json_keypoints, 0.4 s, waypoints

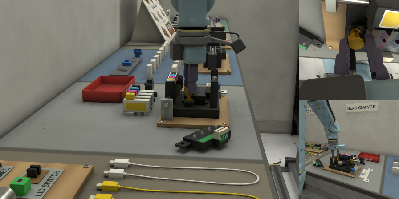R 441 93 924, 0 0 -100, 31 -95 0, 22. Base. Camera 406 961 1141, 13 -95 -27, -99 -14 -1
{"arm": {"points": [441.5, 93.3, 1044.1, 434.8, 113.3, 924.1, 447.8, 73.7, 924.1]}, "base": [0.0, 0.0, 0.000]}

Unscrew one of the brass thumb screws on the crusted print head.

{"arm": {"points": [447.6, 97.2, 1044.2, 452.9, 124.5, 924.2, 442.2, 70.3, 924.1]}, "base": [0.0, -0.5, 0.000]}
